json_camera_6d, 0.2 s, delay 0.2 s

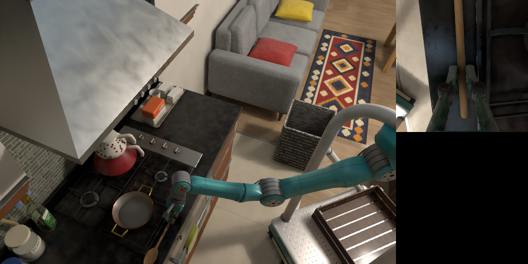R -121 390 1315, -23 80 55, -90 -39 19, 11. Camera 1267, 1 -66 -75
{"arm": {"position": [-0.121, 0.390, 1.315], "rotation": [-0.366, 0.458, -0.810, -0.902, -0.388, 0.188], "gripper": 0.011}}

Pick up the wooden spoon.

{"arm": {"position": [-0.117, 0.352, 1.272], "rotation": [-0.317, 0.419, -0.851, -0.891, -0.438, 0.116], "gripper": 0.000}}
